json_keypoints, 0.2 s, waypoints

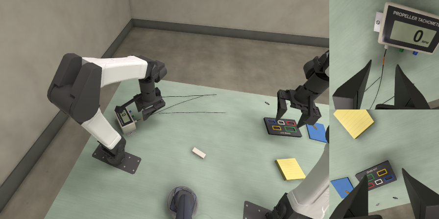R 397 -293 118, -6 2 -100, -4 100 3, 75. L 257 275 61, 1 -1 -100, 61 79 0, 53. Camera -91 28 638, 57 23 -79, 37 -93 0
{"right": {"points": [404.7, -296.1, 237.4, 399.2, -340.7, 116.4, 395.6, -245.8, 118.8]}, "left": {"points": [255.7, 276.2, 181.0, 279.2, 304.4, 61.0, 234.8, 246.5, 60.9]}}

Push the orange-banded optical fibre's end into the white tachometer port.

{"right": {"points": [404.7, -296.0, 237.3, 399.2, -340.6, 116.4, 395.6, -245.7, 118.8]}, "left": {"points": [258.7, 275.5, 209.1, 288.3, 305.7, 89.9, 239.6, 242.2, 88.6]}}
